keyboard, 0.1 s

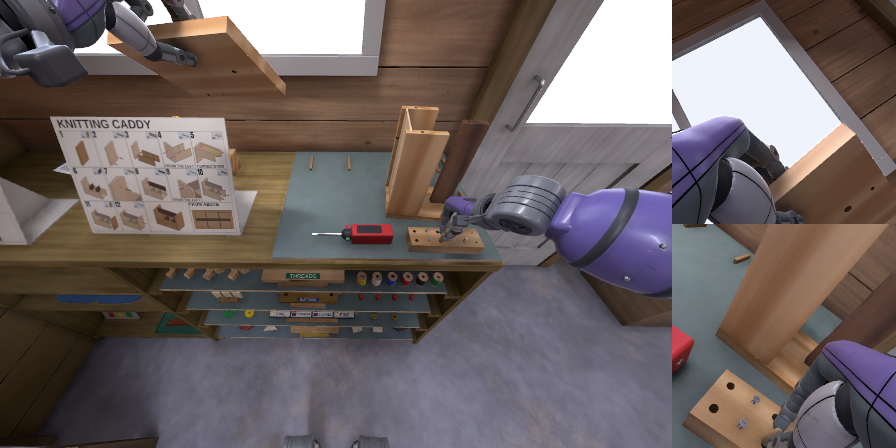R 265 426 341, 0 100 0, 1 0 100, 0, tips 15 37 125, 16 56 126, 6 44 67, -10 41 60. L -198 68 373, 21 64 74, -18 76 -62, 12, tips 17 -33 125, 23 -61 125, 7 -59 125, -11 -43 56. Base. Head 1 49. Camera 501, 0 75 66, 100 0 0

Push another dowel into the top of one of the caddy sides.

R> a1 r18 w3 L> x12
